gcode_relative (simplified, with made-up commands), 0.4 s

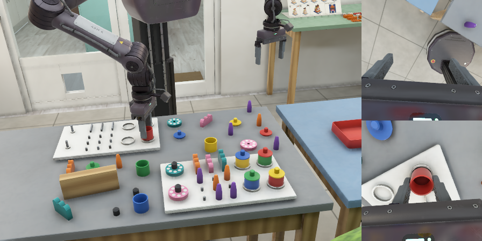R 339 -243 49, 0 0 -100, 70 -71 0, 41. L 282 350 173, 0 0 -100, 0 -100 0, 110. Base. Camera 1392 -647 686, -78 40 -47, 48 87 -5

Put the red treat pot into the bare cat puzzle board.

T1 G91 G1 X-0.6 Y-0.1 Z-7.7 A0.0 B0.0 C0.0 S31.2
